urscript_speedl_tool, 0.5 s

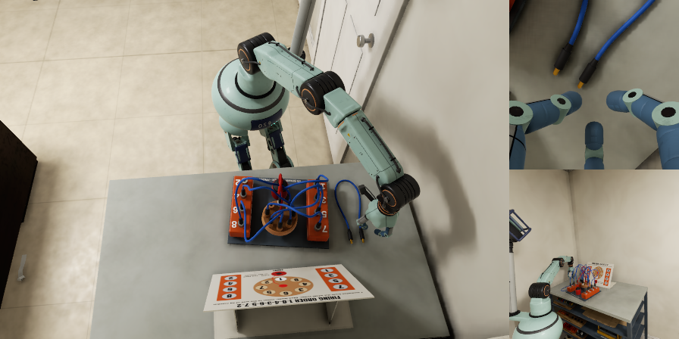R 372 1116 420, 0 100 0, 100 0 9, 27, tips 0 -21 146, 19 11 147, -18 11 146. Base. Camera 1213, 0 87 49, 100 0 0

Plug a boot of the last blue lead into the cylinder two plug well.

speedl(in_tool([0.012, -0.013, 0.131, 0.00, 0.00, 0.03]), a=5)
rq_move(206)
set_thumb([0.000, 0.000, 0.000])
set_index([0.000, 0.000, 0.000])
set_middle([0.000, 0.000, 0.000])
set_base([0.000, 0.000, 0.000])
